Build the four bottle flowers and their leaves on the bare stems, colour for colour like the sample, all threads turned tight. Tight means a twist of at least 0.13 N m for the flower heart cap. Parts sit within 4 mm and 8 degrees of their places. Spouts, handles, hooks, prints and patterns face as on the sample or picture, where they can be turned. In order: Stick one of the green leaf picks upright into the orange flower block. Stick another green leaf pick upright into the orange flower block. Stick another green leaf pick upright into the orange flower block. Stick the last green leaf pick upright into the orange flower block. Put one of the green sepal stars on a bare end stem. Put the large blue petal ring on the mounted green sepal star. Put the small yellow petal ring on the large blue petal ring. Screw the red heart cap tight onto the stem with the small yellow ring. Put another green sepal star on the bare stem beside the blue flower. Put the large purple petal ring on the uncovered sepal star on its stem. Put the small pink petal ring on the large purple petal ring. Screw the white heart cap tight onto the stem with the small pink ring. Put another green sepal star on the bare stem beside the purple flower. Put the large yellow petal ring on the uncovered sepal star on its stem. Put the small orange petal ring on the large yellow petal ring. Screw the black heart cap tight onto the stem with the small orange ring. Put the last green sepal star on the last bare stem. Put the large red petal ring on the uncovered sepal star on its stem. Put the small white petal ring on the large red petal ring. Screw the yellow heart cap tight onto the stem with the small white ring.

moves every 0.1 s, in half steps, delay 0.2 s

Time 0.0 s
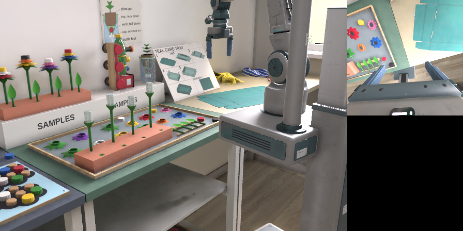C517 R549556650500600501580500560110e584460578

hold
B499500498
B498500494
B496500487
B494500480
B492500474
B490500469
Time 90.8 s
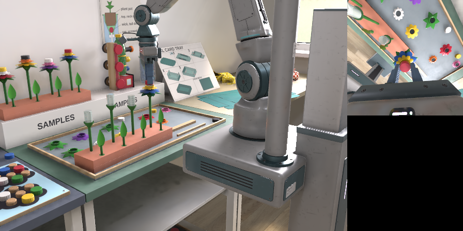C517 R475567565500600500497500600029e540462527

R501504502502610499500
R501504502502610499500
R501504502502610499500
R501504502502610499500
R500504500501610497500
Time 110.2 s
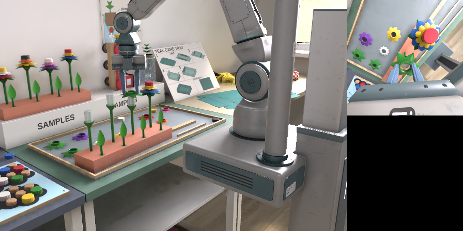C517 R460573546500600500600500499033e529464524

R500538500
R500534500
R500520500
hold
hold
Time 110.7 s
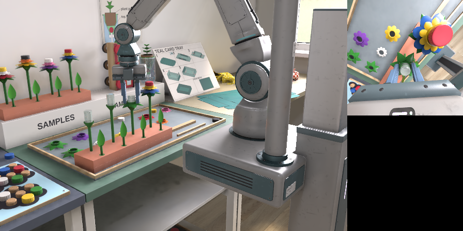C517 R460582546500600500600500500033e525467527

R501500502500500500512
hold
hold
hold
R499498498
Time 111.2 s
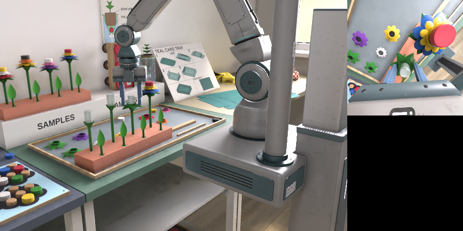C517 R460582547500600500600500500045e525467527

R500484500
R500466500
R493450504
R479446509500498500500
R449466521500494500500
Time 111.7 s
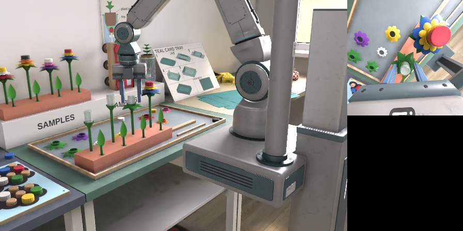C517 R460577547500600500600500500045e528465525

R423494531499490498500e451534542
R409520536499488498500
R408536534500488500500
R411548532501488502500
R414558532501488502500
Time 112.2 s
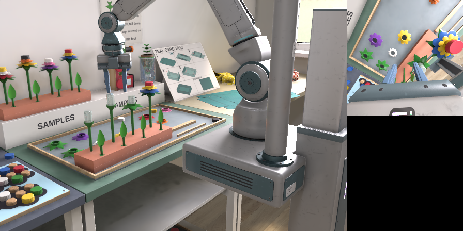C517 R442573554501600499600499507045e514474534

R418564532501488502500
R424568530501488502500
R430576529501488502500
R437582531500488500500
R444586532500488500500
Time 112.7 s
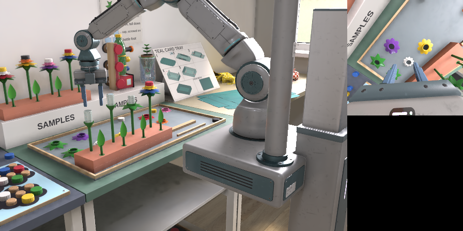C517 R420590562501600500598500519045e495495542

R454584528501490502500
R472566519501494502500
R488544508
R497524502
R500512500
